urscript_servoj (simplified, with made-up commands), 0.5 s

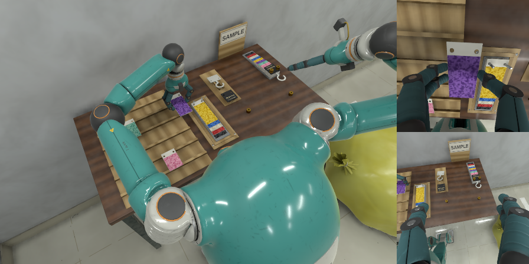R joints 126 142 -30 143 -51 100 -39, 219 -358 330, 67 -15 -73, -18 -98 4, 126, tips 0 -75 146, 12 74 147, -12 74 147. L joints 111 33 -69 83 -87 97 -18, 499 -16 83, -1 1 -100, -4 -100 -1, 52, tips 0 35 145, 12 -34 146, -12 -34 146. Torso joints 429. Base. Camera -96 240 811, 49 -28 -83, -53 -85 -3
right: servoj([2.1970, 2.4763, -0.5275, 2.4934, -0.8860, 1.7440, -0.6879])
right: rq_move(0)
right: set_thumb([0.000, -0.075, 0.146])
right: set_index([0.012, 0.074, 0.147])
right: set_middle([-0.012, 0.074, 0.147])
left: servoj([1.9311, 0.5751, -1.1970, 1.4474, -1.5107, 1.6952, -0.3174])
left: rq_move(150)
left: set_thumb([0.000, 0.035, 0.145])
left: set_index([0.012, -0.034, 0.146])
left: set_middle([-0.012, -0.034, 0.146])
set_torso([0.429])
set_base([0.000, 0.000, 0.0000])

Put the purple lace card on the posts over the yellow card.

right: servoj([2.1954, 2.4745, -0.5251, 2.4934, -0.8856, 1.7438, -0.6862])
left: servoj([1.9828, 0.3757, -1.2092, 1.4501, -1.5078, 1.6771, -0.1090])
left: rq_move(181)
left: set_thumb([0.000, 0.027, 0.143])
left: set_index([0.012, -0.027, 0.145])
left: set_middle([-0.012, -0.027, 0.145])
